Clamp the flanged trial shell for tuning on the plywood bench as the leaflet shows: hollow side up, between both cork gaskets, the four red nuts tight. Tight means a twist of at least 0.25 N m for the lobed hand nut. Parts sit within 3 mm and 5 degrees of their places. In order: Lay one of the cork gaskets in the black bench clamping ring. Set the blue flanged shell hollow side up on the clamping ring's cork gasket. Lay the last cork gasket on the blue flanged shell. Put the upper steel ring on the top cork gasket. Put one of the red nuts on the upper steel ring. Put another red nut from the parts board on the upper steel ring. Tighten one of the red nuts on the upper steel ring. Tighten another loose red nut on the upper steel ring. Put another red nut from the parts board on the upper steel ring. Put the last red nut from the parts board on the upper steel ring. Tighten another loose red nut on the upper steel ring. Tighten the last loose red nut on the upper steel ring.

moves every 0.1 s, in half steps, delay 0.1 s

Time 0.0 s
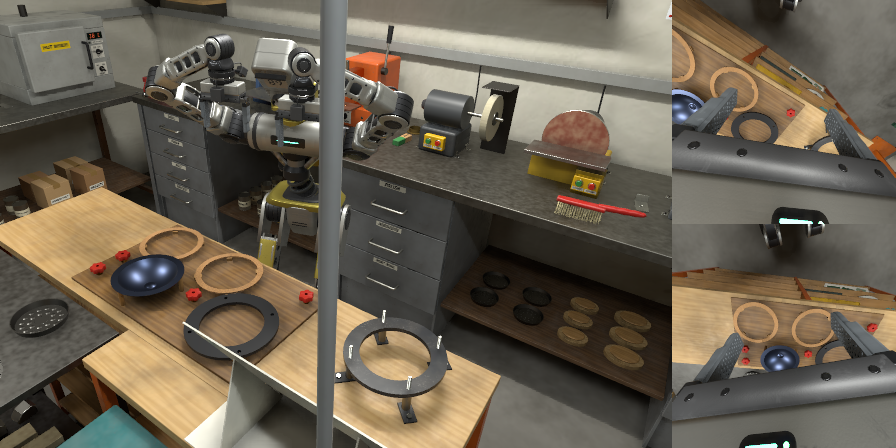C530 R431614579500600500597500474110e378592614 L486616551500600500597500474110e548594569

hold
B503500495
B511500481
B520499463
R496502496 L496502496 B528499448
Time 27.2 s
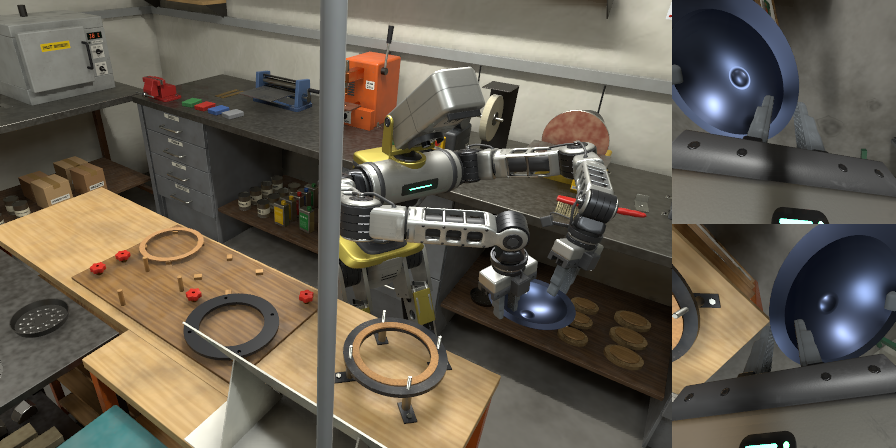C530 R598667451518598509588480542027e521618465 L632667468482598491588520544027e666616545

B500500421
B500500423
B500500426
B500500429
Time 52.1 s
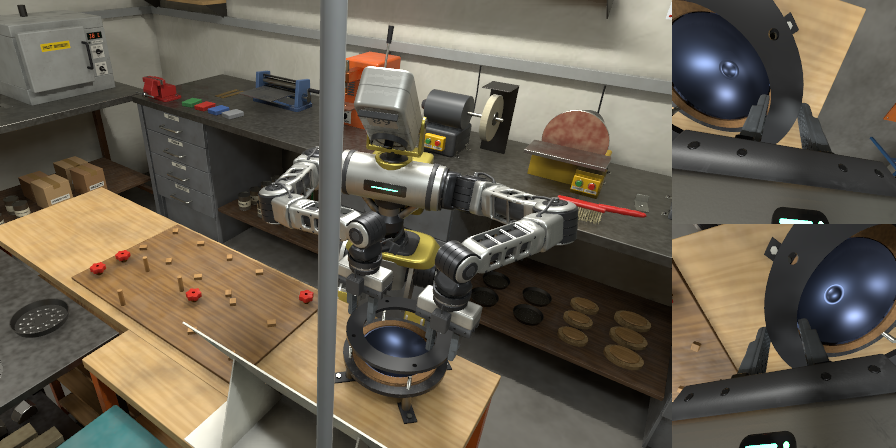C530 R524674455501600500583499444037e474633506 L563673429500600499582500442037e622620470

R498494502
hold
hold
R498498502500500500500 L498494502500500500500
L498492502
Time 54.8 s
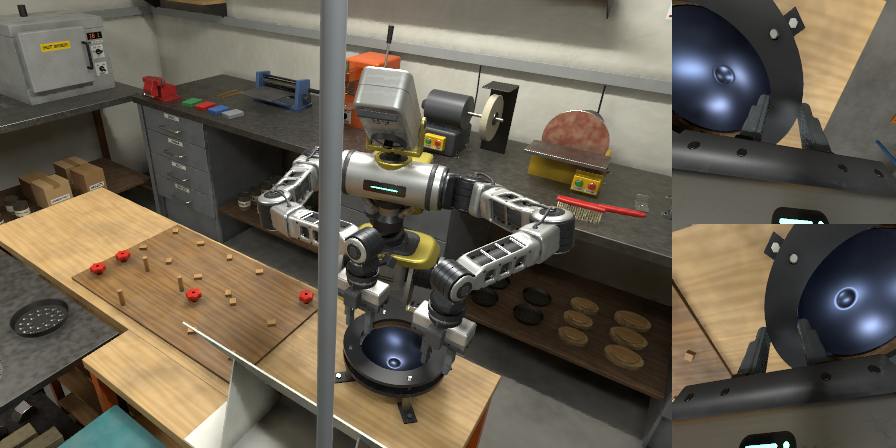C530 R524683455500600501582501443037e474637506 L562683428499600501581501441037e622624469

R500506502 L500506502
R500506502 L500504502
R500504502 L500502502
hold
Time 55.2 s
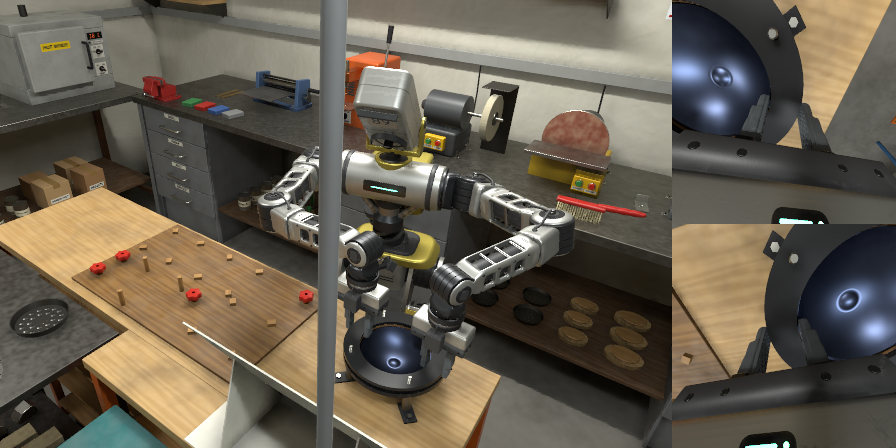C530 R524685455500600501583501443037e474638506 L562685428500600501581501441037e622625469

hold
L500496500500500500500
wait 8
R500500500502500500515 L500500500500500500515
hold
hold
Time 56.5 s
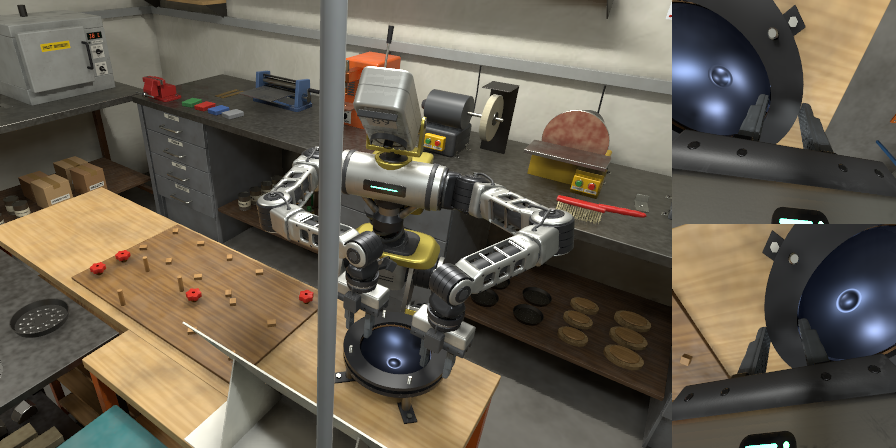C530 R524685455500600501582500443037e473639506 L562685428500600501581501441051e621625468

R500500500500500502500
R500494500 L500494502
R500472502 L500474502
R490456507500504500500 L493456509500492502500
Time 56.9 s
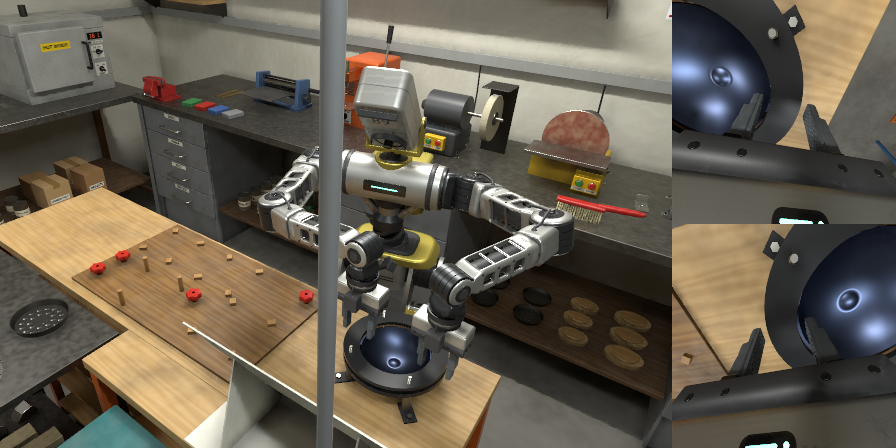C530 R524685455499600501582501443052e474638506 L562685428500600501581501441052e621625468

R459460519500510500500 L470456530500468500500
R428472534500518500500 L448466552500444498500
R405486543500526498500 L427482570500424498500
R394496550500528500500e398488558 L418496581500412500500e456472497
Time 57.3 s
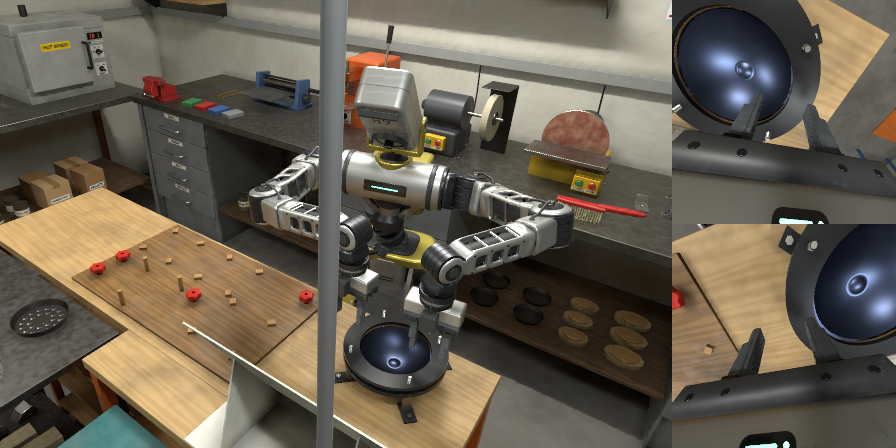C530 R515677459500600501578501437052e465635509 L556676435500600501592501461052e619621469

R388502555502530500500e401486568 L414502587500406500500e446468498
R386502557502532500500 L413500589500402500500e436470499
R386502557500530500500 L413500589502402500500e428472502
R386502555500530500500 L413500589500402500500e420470508
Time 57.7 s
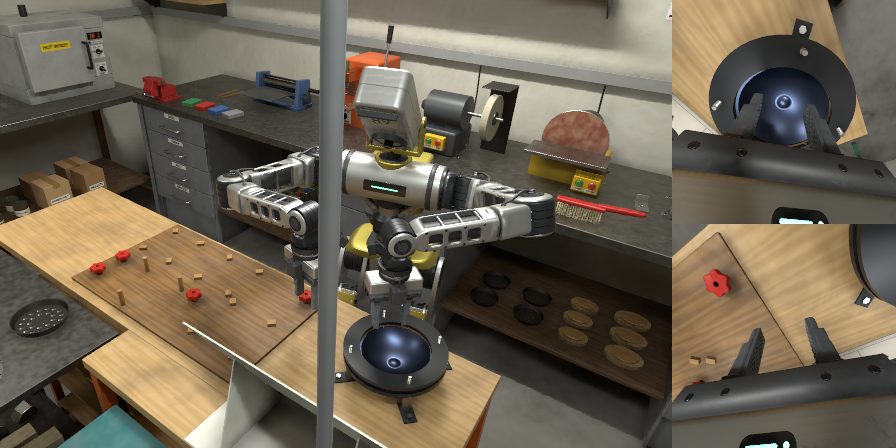C530 R491676471500600501561500421052e444634524 L537676453500600500595500530052e607614468

R386502555502532500500 L413500589500402500500e415468515
R384502555502532500500 L411500589500402502500e409468523
R386500555502530500500 L410500587500402502500e406470531
R386500557500530502500 L412500587500402500500e405472539
